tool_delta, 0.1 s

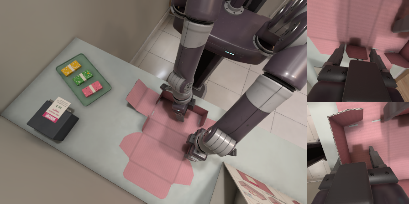R 179 621 194, 29 94 -17, -46 -2 -89, 66. L 196 604 45, 0 100 0, 46 0 89, 80. Base. Camera 1488, 6 93 36, 100 -7 0

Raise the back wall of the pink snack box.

R498500507502500501501 L500499510500500500500
